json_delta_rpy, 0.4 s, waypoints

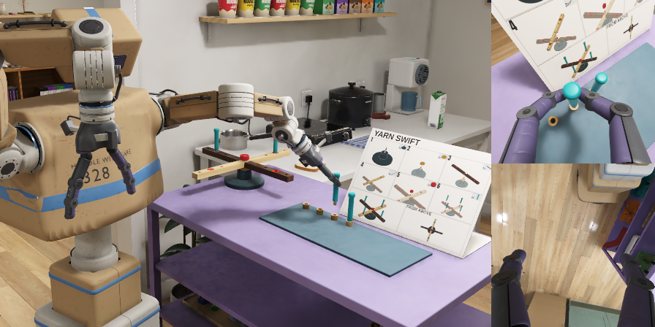R 373 -289 326, 0 0 -100, 0 100 0, 126, tips 0 -74 146, 0 74 147. L 456 565 135, 53 46 -72, 66 -75 0, 9, tips 0 12 145, 0 -13 146. Base. Camera 1128 -962 705, -52 80 -30, 83 55 1

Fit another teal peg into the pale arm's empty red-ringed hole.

{"right": {"position": {"x": -0.2, "y": -0.6, "z": 0.0}, "rotation": {"roll": -0.1, "pitch": 0.0, "yaw": 0.0}}, "left": {"position": {"x": -19.5, "y": 31.5, "z": 42.3}, "rotation": {"roll": 0.6, "pitch": 0.1, "yaw": 13.5}, "grip": 0.00, "thumb": {"thumb_x": 0.0, "thumb_y": -22.8, "thumb_z": -12.2}, "index": {"index_x": 0.0, "index_y": 33.8, "index_z": -20.8}}, "base": {"forward": -0.1, "left": 0.0, "turn_left": 0.0}}
